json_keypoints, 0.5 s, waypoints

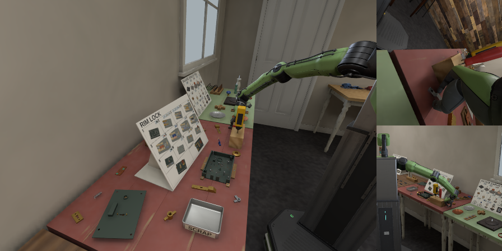R 103 -651 15, 35 -27 -90, 61 80 0, 11, tips 15 29 124, 15 65 125, 6 43 75, -10 40 67. Base. Camera 981 6 550, -54 -70 -45, -80 60 3
{"arm": {"points": [61.2, -619.0, 122.6, 93.6, -663.1, 14.8, 112.1, -638.8, 14.7], "thumb": [15.2, 28.6, 124.0], "index": [15.1, 65.1, 125.4], "middle": [5.9, 43.4, 74.7], "ring": [-10.0, 40.1, 66.5]}, "base": [0.0, 0.0, 0.000]}

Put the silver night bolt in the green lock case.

{"arm": {"points": [60.4, -619.4, 121.7, 96.2, -659.5, 14.0, 108.3, -643.6, 13.9], "thumb": [15.3, 36.4, 124.3], "index": [16.6, 55.9, 125.0], "middle": [5.8, 43.3, 74.9], "ring": [-10.0, 40.1, 66.6]}}
